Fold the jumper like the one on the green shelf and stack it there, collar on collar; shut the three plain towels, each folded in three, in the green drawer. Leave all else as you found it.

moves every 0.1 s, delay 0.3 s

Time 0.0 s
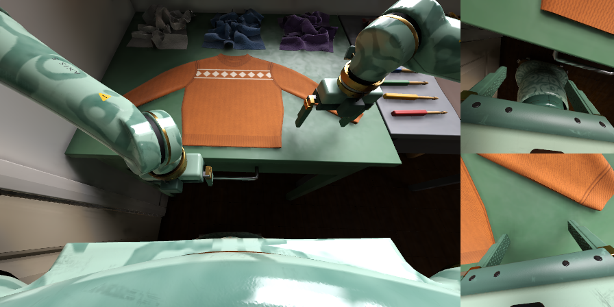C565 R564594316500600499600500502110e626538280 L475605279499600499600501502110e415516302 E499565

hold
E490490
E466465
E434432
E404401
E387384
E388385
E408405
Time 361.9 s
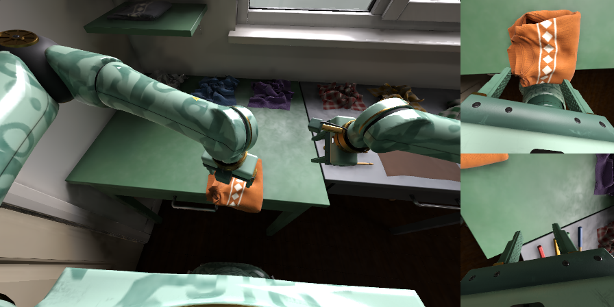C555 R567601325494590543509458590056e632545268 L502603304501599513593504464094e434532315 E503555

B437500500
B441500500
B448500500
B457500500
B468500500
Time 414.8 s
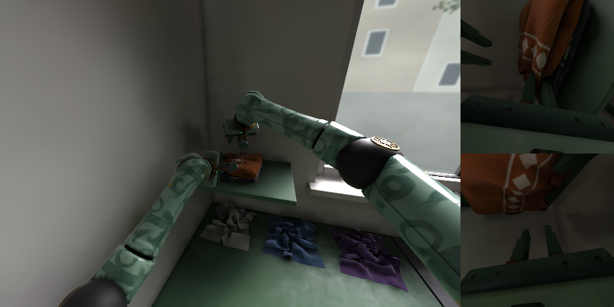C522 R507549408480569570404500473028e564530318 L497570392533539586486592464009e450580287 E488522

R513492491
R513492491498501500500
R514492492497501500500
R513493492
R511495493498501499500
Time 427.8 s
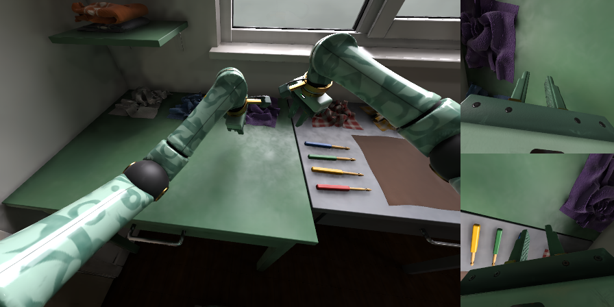C547 R556585364499597523455479587031e597547293 L513597370518591538479541411030e458575300 E505548

R491520496494513504500 L490511497489496502500
R491521495494513504500 L490510497489496502500
R490521495494514504500 L491508496490497502500
R489520496494514504500 L491508496490497502500
R490518496494513503500 L491508497490496502500
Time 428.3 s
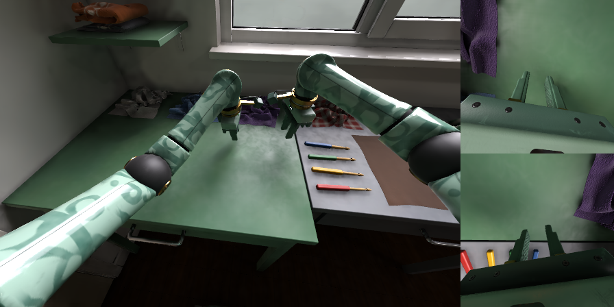C548 R552597362497599512480488597031e592551295 L507604369513597520484522404030e460571302 E505548

R492515496495511503500 L493506498491497501500
R494511497496508502500 L495503498494498501500
R496505499498504501500 L497501499
L499500499499500500500
R500499499
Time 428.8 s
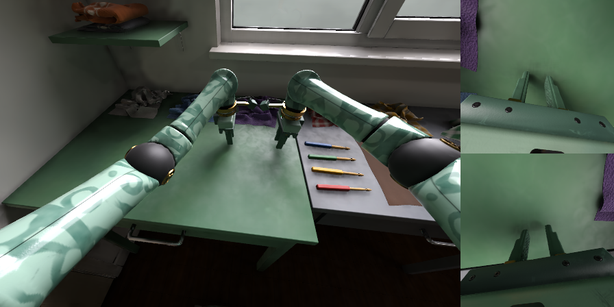C548 R547608360492600502505499600031e587555296 L503609368509600502490503401030e463564304 E505548

hold
hold
hold
hold
R501499499
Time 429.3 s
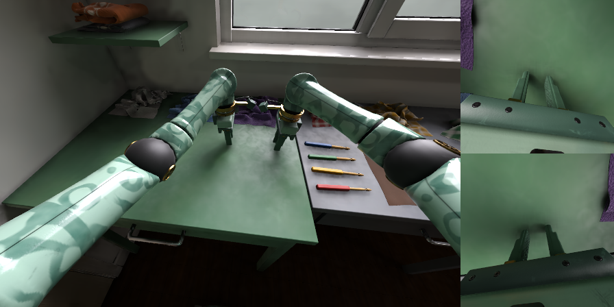C547 R546609360491600500509500600031e585556296 L502609368509600499491500400030e464563304 E505548

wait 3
B501500500
B504500500
B507500500
B508500500
B507500500
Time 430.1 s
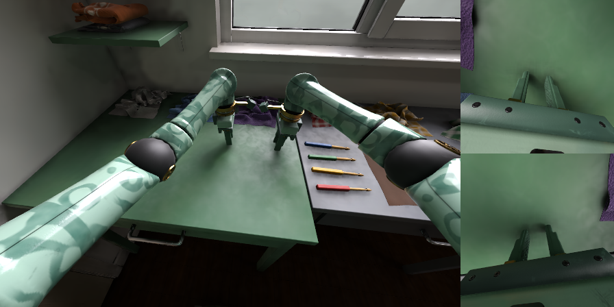C547 R546609360491600500509500600031e586556296 L502609368509600499491500400030e463563304 E505548

hold
B502500500
hold
B502500500
B504500500
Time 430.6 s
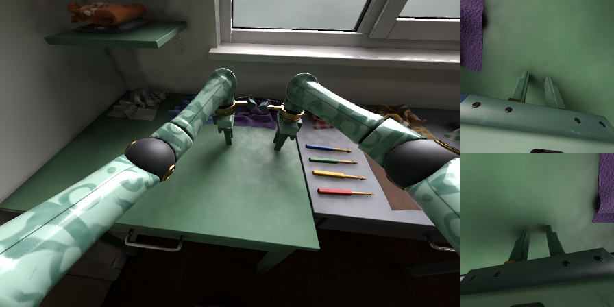C548 R546609360491600500509501600031e586556296 L502609368509600499491500400030e463563304 E505548

B505500500
B505500500
B506500500
B507500500
B508500500
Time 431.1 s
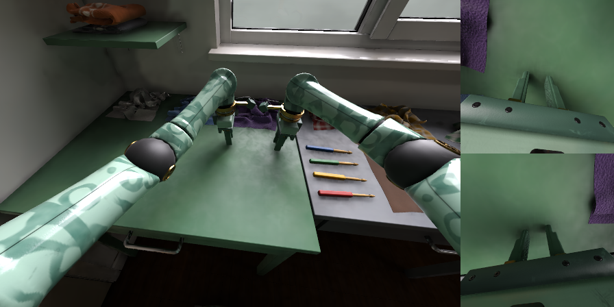C548 R546609360491600500509500600031e586556296 L502609368509600499491500400030e463563304 E505548

B508500500
B509500500
B510500500
B510500500
B510500500
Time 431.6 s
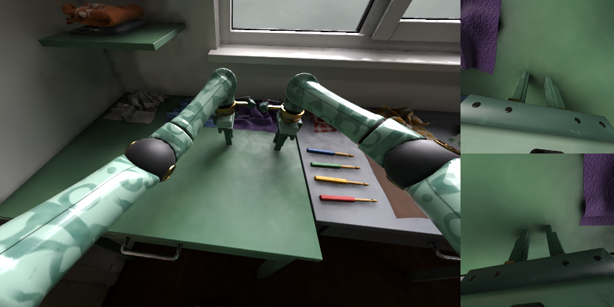C548 R546609360491600500509500600031e586556296 L502609368509600499491500400030e463563304 E505548

B511500500
B511500500
B511500500
B511500500
B510500500
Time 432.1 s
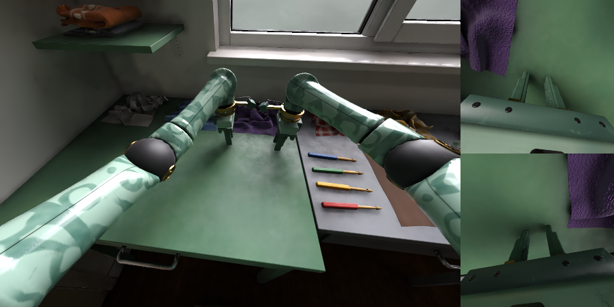C548 R546609360491600500509500600031e586556296 L502609368509600499491500400030e463563304 E505548

B510500500
B510500500
B510500500
B509500500
B508500500
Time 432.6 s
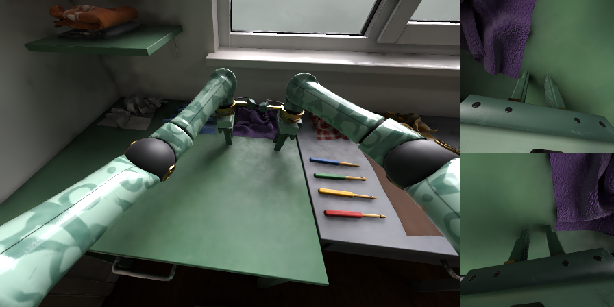C547 R546609360491600500509500600031e586556296 L502609368509600499491500400030e463563304 E505548

B507500500
B506500500
B506500500
B505500500
B504500500
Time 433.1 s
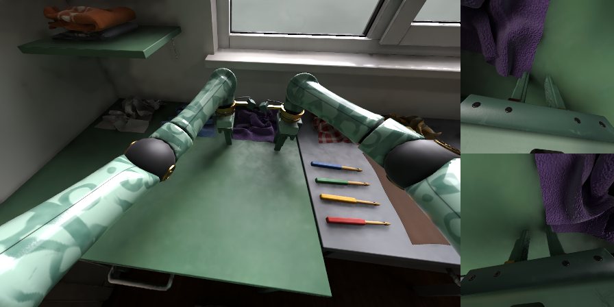C548 R546609360491600500509500600031e586556296 L502609368509600499491500400030e463563304 E505548

B503500500
hold
hold
B501500500
hold
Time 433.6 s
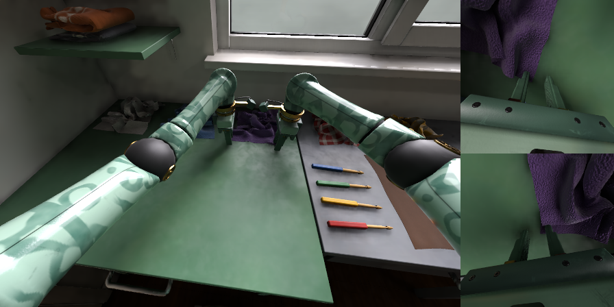C548 R546609360491600500509500600031e586556296 L502609368509600499491500400030e463563304 E505548

B502500500
B503500500
B504500500
B505500500
B505500500
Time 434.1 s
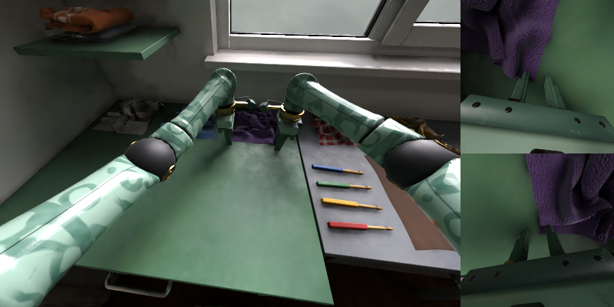C547 R546609360491600500509500600031e586556296 L502609368509600499491500400030e464563304 E505548

B505500500
B505500500
B505500500
B504500500
B503500500
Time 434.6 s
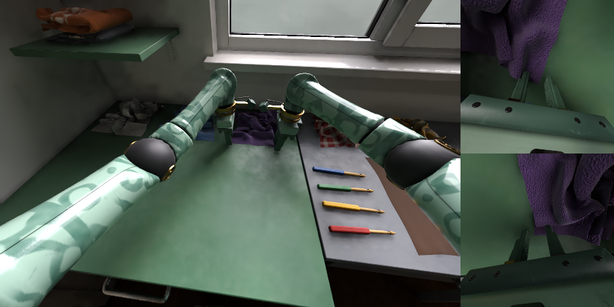C547 R546609360491600500509500600031e586556296 L502609368509600499491500400030e463563304 E505548

hold
B501500500
hold
hold
hold
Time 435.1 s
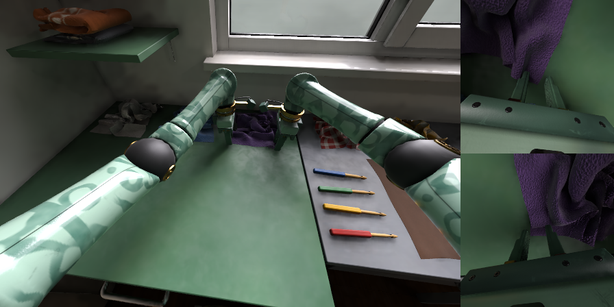C548 R546609360491600500509500600031e586556296 L502609368509600499491500400030e463563304 E505548

hold
R500497499 L500497500
R501495500 L500495500
R502494500 L500494500
R503494500501500500500 L501494501
R503496501 L502496504
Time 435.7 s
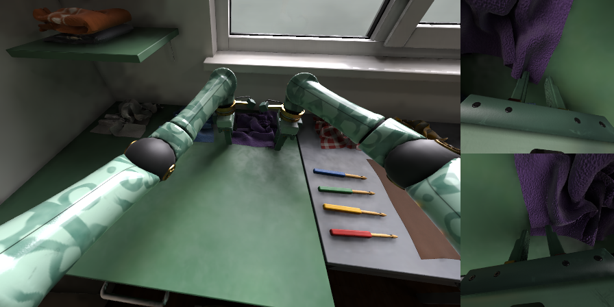C547 R546608360491600500509500600031e586555296 L502608368509600499491500400030e464562305 E505548

R503499502 L503498506
R502501503 L502500505
R502502502 L500502503
R501503500 L500503501
R501503500 L500503500
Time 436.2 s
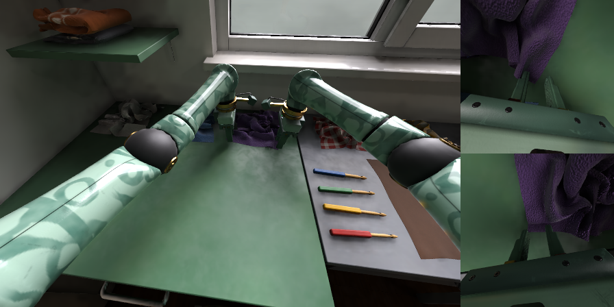C547 R548607361491600501509500600031e586555296 L503607370509600499491500400030e466557305 E505548

hold
R499500499
hold
hold
L500500500
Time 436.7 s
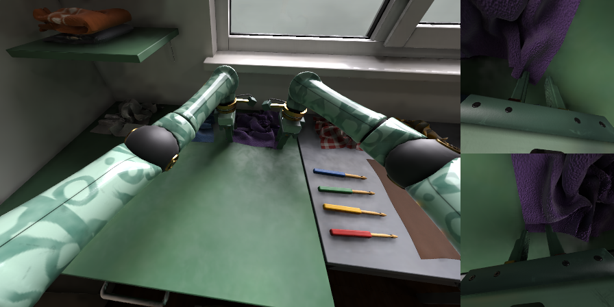C548 R548609361491600501509500600031e586555296 L503608370509600499491500400030e467556305 E505548

R500500499 L500501499
R500502499 L501502499
R500503500 L501503499
R500502500 L500502500
R500502499 L500502500
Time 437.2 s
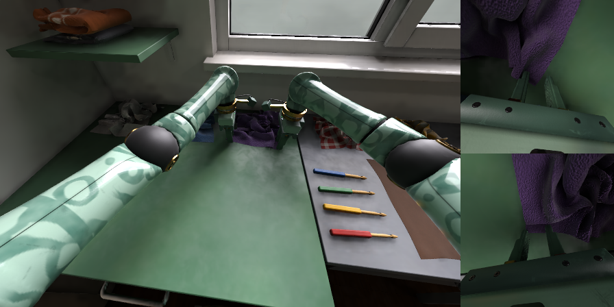C547 R548609361491600501509500600031e586556296 L503609371509600499491500400030e467556305 E505548

R500503499500500500497 L500503499
R500503500
R499504500
hold
R500503499
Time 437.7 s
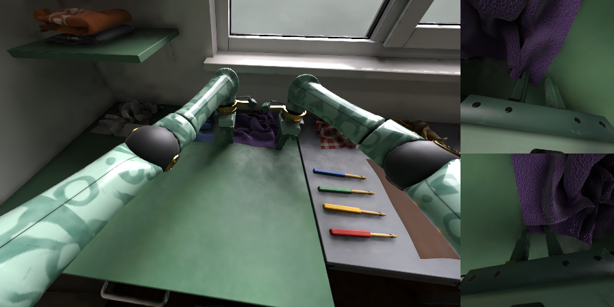C547 R548610362491600501509499600028e586556296 L503610371509600500491501400030e467556306 E505548

hold
R500503500499500500503
L500503499
hold
R500503499500500500497
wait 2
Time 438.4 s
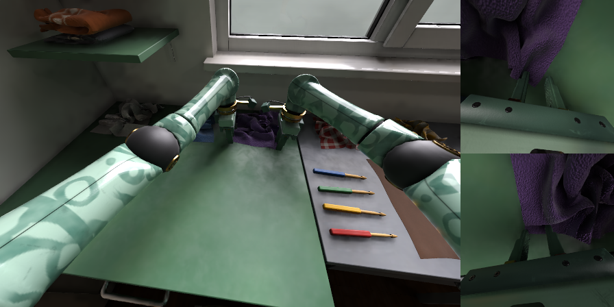C547 R548610362492600501509499600031e585556296 L503610371509600500491501400030e467556306 E505548

hold
L500503499500500500500
R500503499500500500500 L500503499501500500500
R500503499501500500503 L500503499501500500500
L500503499501500500500
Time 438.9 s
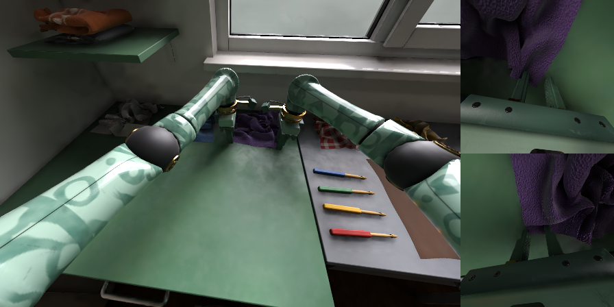C547 R548610362492600502509499600028e586556296 L503610371509600500491501400030e467556306 E505548

R500503500500500500497
hold
hold
hold
hold
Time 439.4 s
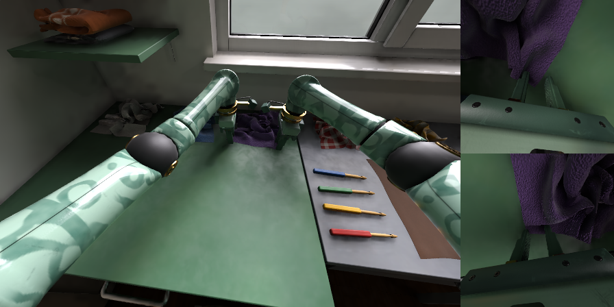C547 R548610362492600503509498600028e587556296 L503610371509600503491503400030e466559305 E505548

R500503500500500500497 L500503500499500500496
R500503501500500500508 L500503501500500500500
R500503501500500500497 L499503501500500500496
R500502502 L499503501500500499500
R500503502500500500497 L499503501500500499497
R500503502 L499503502
R500503502500500500496 L500504502500500500497
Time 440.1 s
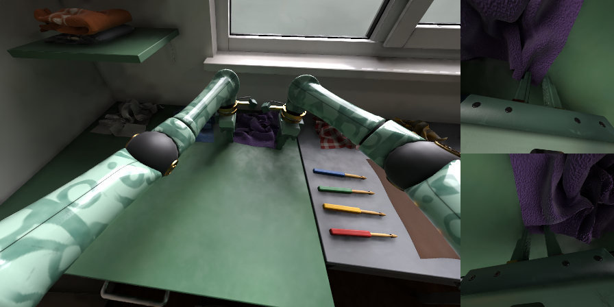C547 R548610362492600503509498600022e586556296 L503610371509600503491504400022e466559305 E505548

hold
R500503502500500500497 L500503501500500500496
hold
R500503502500500500494 L499503502499500500494
R500503502500500500494 L500503502499499500494
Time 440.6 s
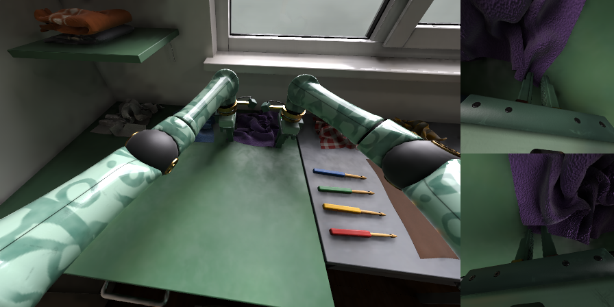C547 R548610363492600503509498600016e585556297 L503610372509599504491505401016e466558306 E505548

R500503501500500500495 L500504501500499500495
L500503501500500500500
R500503500 L499503500
hold
hold
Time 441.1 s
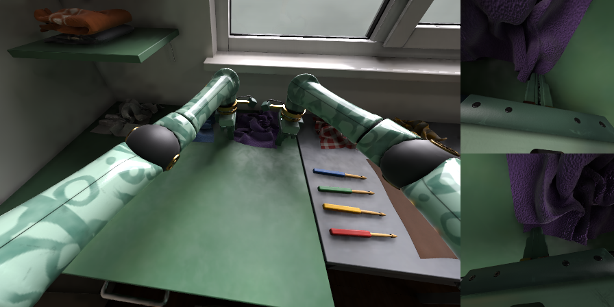C547 R548610364491600503509497600000e584556297 L503610373509600504491505400002e467555306 E505548

hold
R500499500499500500500 L498499499499500500500
R501494499 L497494497498500501500
R501486497498500500500 L496487494497500501500
R502481495 L495481491497499500500
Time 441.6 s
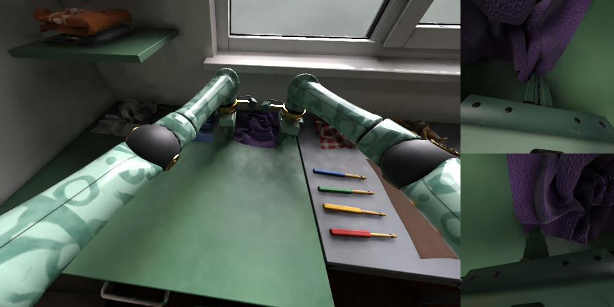C547 R548610364491600503509498600000e584556297 L503610373509600503491504400002e467555306 E505548

R502480494499499500500 L493481490
R502482493 L492483490
R503483491 L492484489
R503484489 L492484488
R503487490 L493487489
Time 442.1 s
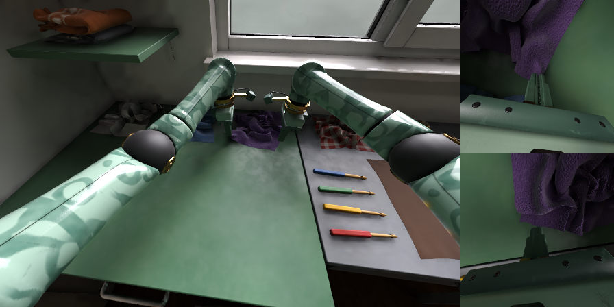C547 R549602362492600501508500600000e586553297 L501602369509600500492501400002e464558306 E505548

R502491492 L495491492e494503500
L497496496e495500501
Le498499501
L499500499
hold
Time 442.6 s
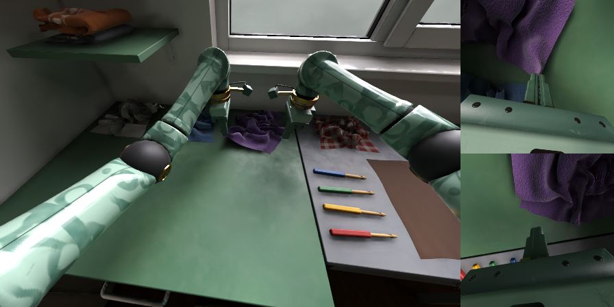C547 R551596357492600501508500600000e592550295 L498596365509600500492500400002e461565305 E505548

R500499499
hold
R499500499500501500510
R497502499500504500508
R495504499500507499514
R493506498500510498500
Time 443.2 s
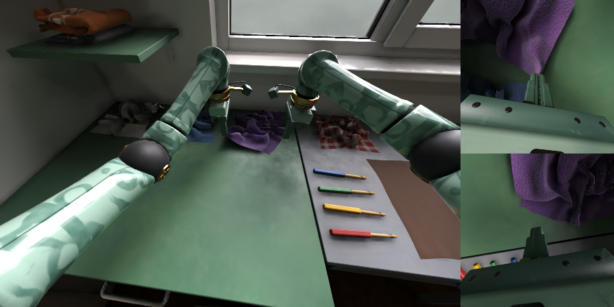C547 R551596357492600500508500600000e592550295 L497596364509600499492500400002e460564305 E505548

R492507498500512497517
R491508498500514497500
R490508499500514498500
R490509499500513497500
R490509499499513497500
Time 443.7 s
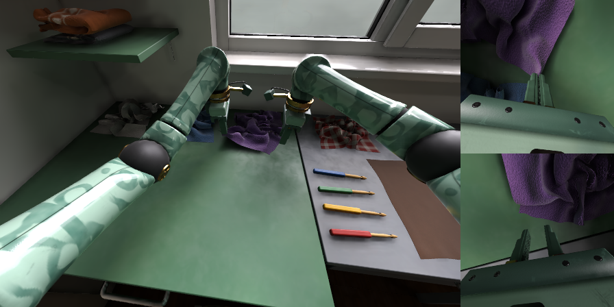C547 R548598357494600501523500597028e591550295 L497596364509600499492500400002e460564305 E505548

R491508500499513497500
R492509500499512497503
R495510499500508498500
R498510499500504499500
R500509499
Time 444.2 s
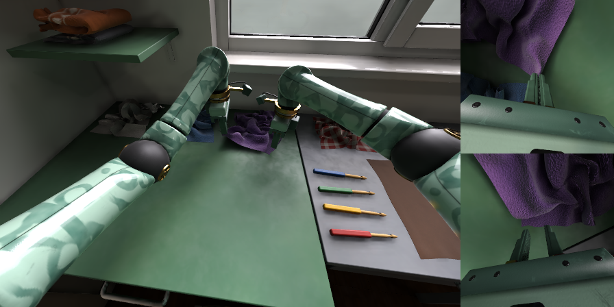C547 R543603357500600501546499589028e585550297 L497596364509600499492500400002e460564305 E505548

R500506499
R500503499
hold
hold
R500499500
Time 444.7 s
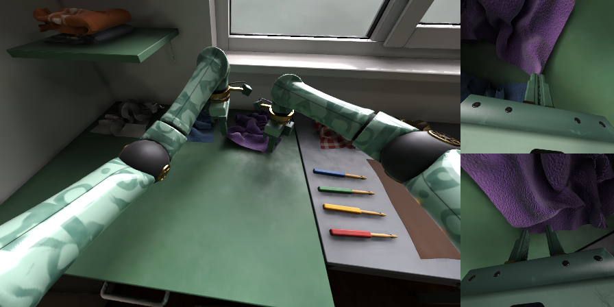C547 R541608356503600501553498585031e583552298 L497596364509600499492500400002e460564305 E505548

R500500500
R500501500
R500502499
R500503499
R500503499
R500502500
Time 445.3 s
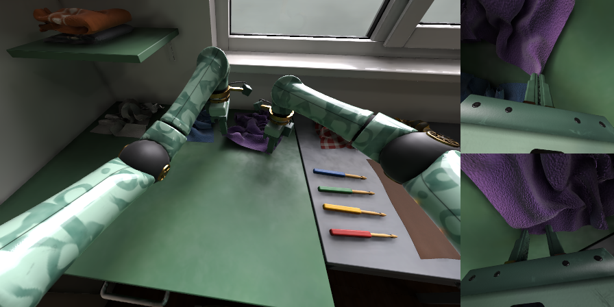C547 R541609357503600501553498585031e583553297 L497596364509600499492500400002e460564305 E505548

R500503500
R500503499500500500497
R500502499500500500509
hold
hold
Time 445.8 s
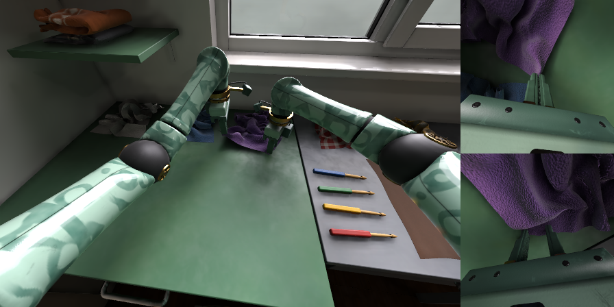C547 R541610357502600500553498585030e582554298 L497596364509600499492500400002e460565305 E505548

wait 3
R501502500500500499496
R501503500
R501503501500500500493
hold
R502502501501501499496
R502502501
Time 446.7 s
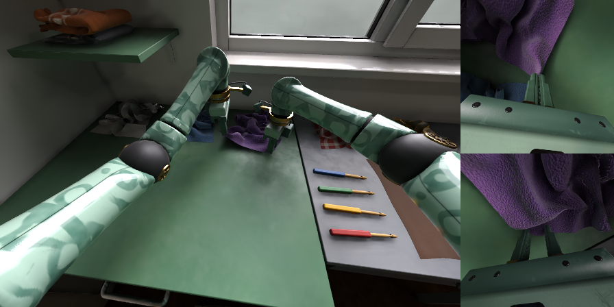C547 R541610357502600500553499585023e582554298 L497596364509600499492500400002e460564305 E505548

R502503501500500499496
R502503502
R502503502500500500496
hold
R502502501501500499494
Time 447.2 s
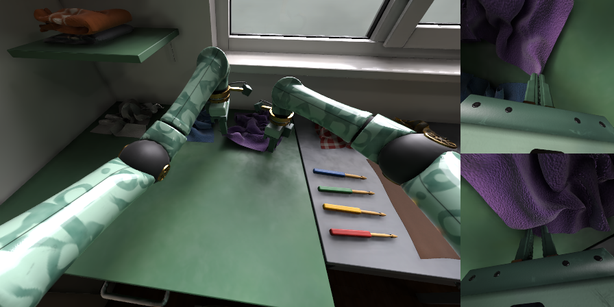C547 R542610357502600500553499585016e582554298 L497596364509600499492500400002e460565305 E505548

R502502501501500499494
R501503501500500500495
hold
hold
R501502500
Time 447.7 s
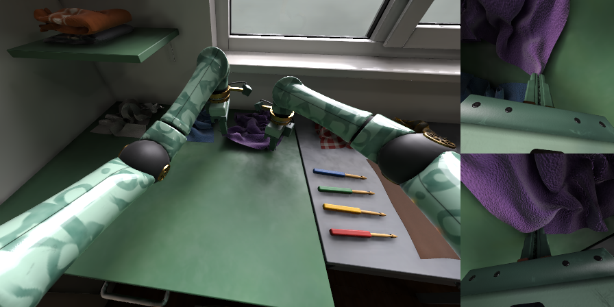C547 R542610358502600501553498585002e582554298 L497596364509600499492500400002e460564305 E505548

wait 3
L501499500e494496503
Le486491506
Le481488508
Le482487508
Le485486507
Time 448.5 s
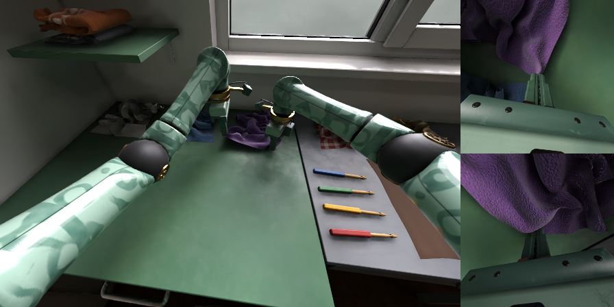C547 R542610358502600500553499585002e582553298 L498596365508600500492500400002e457563306 E505548

L501499499e486484506
Le487483506
Le488482505
L500499500e490480505
Le492480504
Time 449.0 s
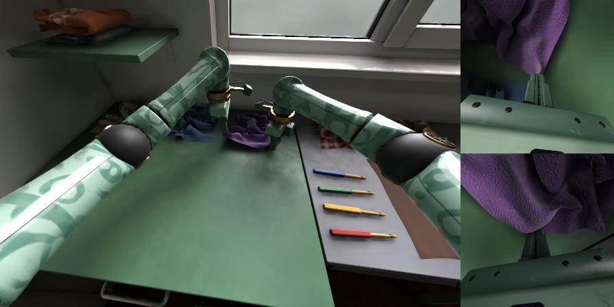C547 R543610358502600500553499585002e582554298 L498596364508600499492500400002e450557309 E505548

Le494483503
hold
hold
hold
hold
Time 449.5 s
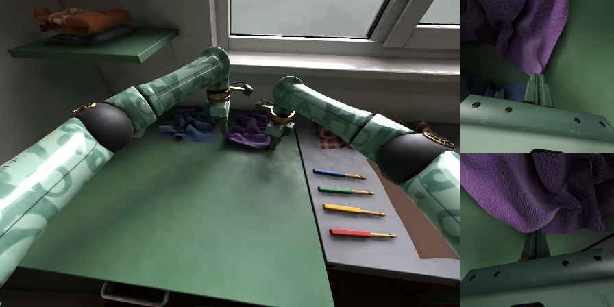C547 R543610358502600500553499585002e582554298 L497596364509600499492500400002e445547311 E505548

R501496499500498500500 L499497499500501501500
R502488498500495500500 L498494498
R503477497500492501500 L497489495500500501500
R503470495500490501500 L495485493500500502500
R502468494500489501500 L494483493
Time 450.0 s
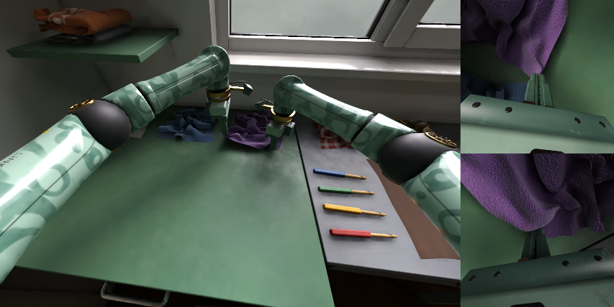C548 R543609358502600500551499586002e582553297 L497595364508600499491500400002e445546311 E505548

R502468494500489501500 L494484492500500502500
R501468494500490502500 L494482491
R500468492500491502500 L495479490
R499469490500491501500 L494478489
R498470488500491501500 L494477488
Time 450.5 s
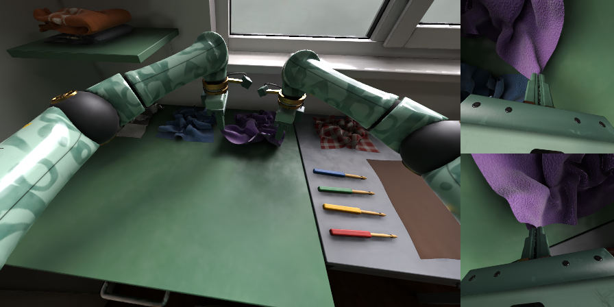C548 R544593356499600501535499594002e587547297 L495587361505600500491500400002e441542311 E505548

R499470487500491501500 L493475488
R499470487500491501500 L494474487
R499470487500491501500 L495474487
R498470487500492501500 L495474487
R499470487500495501500 L495473487500501500500
